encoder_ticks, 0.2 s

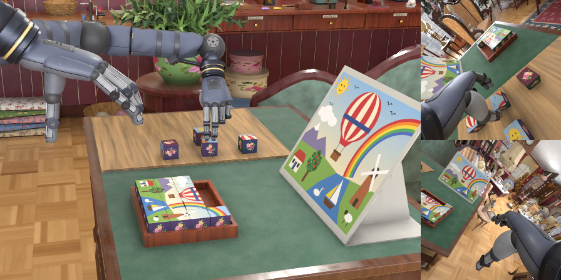R joints 77 60 -39 134 74 -92 47, 444 -194 313, 20 6 -98, 93 32 21, 96, tips 15 -12 123, 21 106 124, 4 106 125, -13 107 122, -28 104 102. L joints 75 61 -77 51 122 -86 -92, 548 474 74, 0 -1 -100, -19 98 -1, 60, tips 15 -9 124, 24 -84 125, 6 -85 126, -10 -41 66, -21 -40 59. Torso joints 597. Camera 670 -951 578, -8 93 -35, 100 9 2
2919,2731,1603,3578,2893,1007,2582,96,15,-12,123,21,106,124,4,106,125,-13,107,122,-28,104,102,2900,2744,1176,2632,3434,1071,1000,60,15,-9,124,24,-84,125,6,-85,126,-10,-41,66,-21,-40,59,597

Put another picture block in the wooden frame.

2920,2731,1603,3578,2893,1006,2582,96,15,-12,123,21,106,124,4,106,125,-13,107,122,-28,104,102,2899,2740,1176,2623,3430,1069,995,61,15,-9,124,24,-84,125,6,-85,126,-10,-41,65,-21,-40,59,596
